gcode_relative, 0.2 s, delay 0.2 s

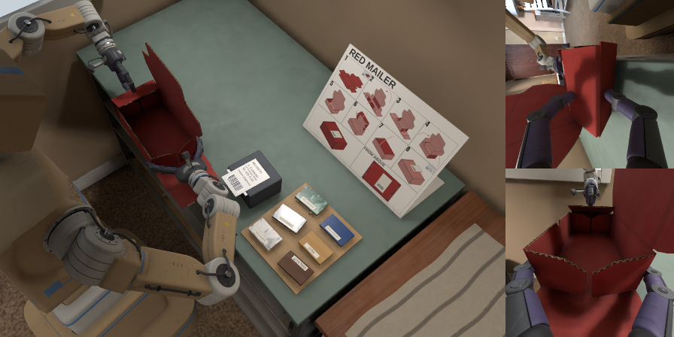R 418 -18 799, 20 95 -24, 98 -20 0, 126, tips 0 -84 139, 0 82 140. L 468 227 834, -18 -87 -45, 10 44 -89, 45, tips 0 31 146, 0 -30 147. Base. Camera -8 -754 1985, 39 37 -84, 69 -73 0

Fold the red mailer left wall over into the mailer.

T1 G91 G1 X-0.3 Y0.1 Z0.2
T2 G91 G1 X-4.9 Y-14.6 Z2.7 A9.4 B-3.3 C1.4 S44.8
